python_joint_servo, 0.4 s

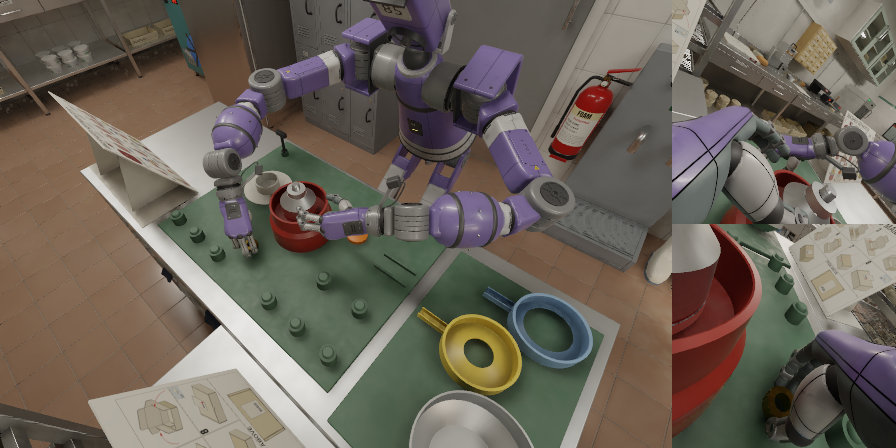R joints 116 29 -95 59 109 -50 -32, 671 -101 888, 0 0 -100, 57 82 0, 32, tips 15 23 124, 24 70 125, 6 71 125, -10 40 66. L joints 95 55 -66 102 124 -28 30, 553 49 1043, -20 -93 -29, -98 21 0, 63, tips 15 -8 124, 24 -85 125, 7 -85 125, -10 -40 66. Torso joints 378. Base. Camera 892 434 1585, -46 -44 -77, -66 75 -4
right.servo_j([2.033, 0.500, -1.655, 1.038, 1.907, -0.865, -0.559])
right.gripper.move(0.032)
right.move_thumb(0.015, 0.023, 0.124)
right.move_index(0.024, 0.070, 0.125)
right.move_middle(0.006, 0.071, 0.125)
right.move_ring(-0.010, 0.040, 0.066)
left.servo_j([1.656, 0.961, -1.154, 1.777, 2.166, -0.488, 0.532])
left.gripper.move(0.063)
left.move_thumb(0.015, -0.008, 0.124)
left.move_index(0.024, -0.085, 0.125)
left.move_middle(0.007, -0.085, 0.125)
left.move_ring(-0.010, -0.040, 0.066)
torso.move(0.378)
base.move(0.000, 0.000, 0.000)

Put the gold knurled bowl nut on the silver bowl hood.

right.servo_j([2.052, 0.506, -1.652, 1.053, 1.903, -0.880, -0.541])
right.gripper.move(0.014)
right.move_thumb(0.016, 0.042, 0.119)
right.move_index(0.023, 0.060, 0.123)
right.move_middle(0.006, 0.062, 0.122)
right.move_ring(-0.010, 0.040, 0.062)
left.servo_j([1.656, 0.962, -1.154, 1.778, 2.166, -0.488, 0.532])
left.gripper.move(0.062)
left.move_index(0.024, -0.086, 0.125)
left.move_middle(0.007, -0.086, 0.125)
left.move_ring(-0.010, -0.041, 0.065)
